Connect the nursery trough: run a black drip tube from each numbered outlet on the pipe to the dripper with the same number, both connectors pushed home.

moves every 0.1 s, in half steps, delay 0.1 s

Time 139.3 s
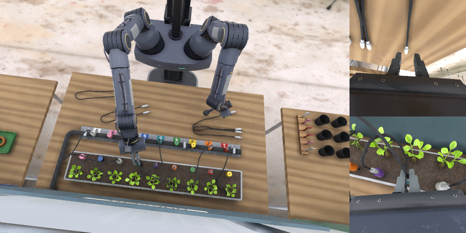C569 R465751285511577438402500482006e450672392 L588776363552584515473500596027e562657392

R498550516510500501500
R498564518512500501500 L500500500
R498568520
R497568523
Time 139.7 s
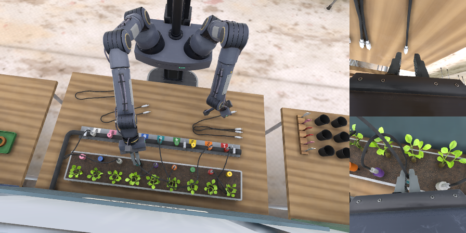C569 R465751285511576436402500483006e450672392 L588776364552584515473500596027e562658391

R498566518
R498500500500500500500 L498500500
hold
hold
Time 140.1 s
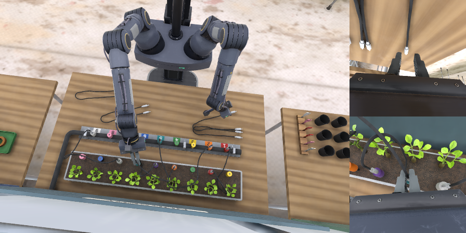C569 R465751285512576436402500483006e449672392 L588777363552584515473500596027e562658391

L500494504
hold
hold
L508504503502500496500
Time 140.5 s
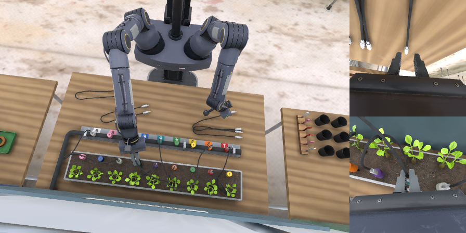C569 R465751284512576436402500483006e449672392 L588776363552584515473500596027e562658392

R498498504500500500518 L523512507503500490500
L535524510506500479500
L537532510507500471500
L533532508505500475500
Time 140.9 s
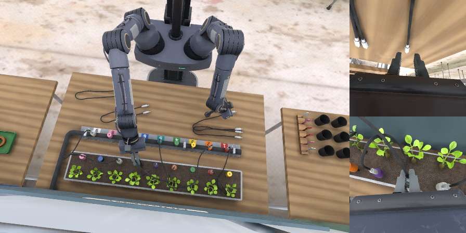C569 R465751285512576435402500483007e449672392 L594780364561577518472500596027e559662388

L523530507502500486500
L515522506
L508516503
L502508502500500500500
